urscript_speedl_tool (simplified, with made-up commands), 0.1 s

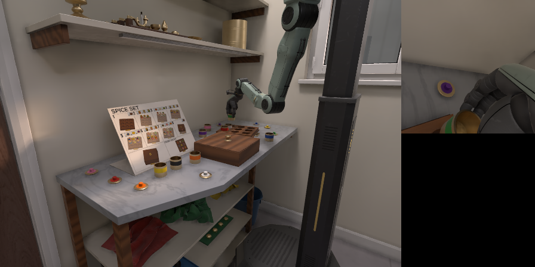R 227 291 1561, 0 100 0, -24 0 97, 44, tips 20 24 148, 31 87 150, 8 87 150, -13 52 68. Base. Camera 402, 0 27 96, 100 0 0

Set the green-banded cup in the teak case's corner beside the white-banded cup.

speedl(in_tool([0.001, -0.003, 0.102, 0.00, 0.00, 0.00]), a=5)
rq_move(190)
set_thumb([0.000, 0.000, 0.000])
set_index([0.000, 0.000, 0.000])
set_middle([0.000, 0.000, 0.000])
set_ring([0.000, 0.000, 0.000])
set_base([0.000, 0.000, 0.00])
